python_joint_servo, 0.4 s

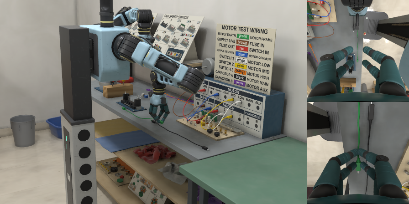R joints 59 40 -96 129 55 -85 88, 279 -88 853, 0 0 -100, 100 7 0, 0, tips 18 -4 130, 19 6 130, -19 12 131, -19 -9 131. L joints 113 31 -83 131 116 -91 105, 267 51 1129, 0 0 -100, -100 -7 0, 20, tips 18 19 131, 19 -18 131, -19 -18 131, -19 18 131. Torso joints 746. Base. Camera -537 -1624 1437, 44 86 -27, 89 -45 1
right.servo_j([1.027, 0.700, -1.677, 2.257, 0.955, -1.491, 1.536])
right.gripper.move(0.000)
right.move_thumb(0.018, -0.004, 0.130)
right.move_index(0.019, 0.006, 0.130)
right.move_middle(-0.019, 0.012, 0.131)
right.move_ring(-0.019, -0.009, 0.131)
left.servo_j([1.967, 0.541, -1.453, 2.290, 2.033, -1.583, 1.839])
left.gripper.move(0.020)
left.move_thumb(0.018, 0.019, 0.131)
left.move_index(0.019, -0.018, 0.131)
left.move_middle(-0.019, -0.018, 0.131)
left.move_ring(-0.019, 0.018, 0.131)
torso.move(0.746)
base.move(0.000, 0.000, 0.000)

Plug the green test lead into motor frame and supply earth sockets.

right.servo_j([1.058, 1.018, -1.701, 2.375, 0.966, -1.387, 1.364])
right.move_thumb(0.018, 0.019, 0.114)
right.move_index(0.019, -0.029, 0.103)
right.move_middle(-0.019, -0.027, 0.103)
right.move_ring(-0.019, 0.028, 0.103)
left.servo_j([1.913, 0.424, -1.543, 2.260, 1.914, -1.504, 1.895])
left.move_middle(-0.019, -0.019, 0.131)
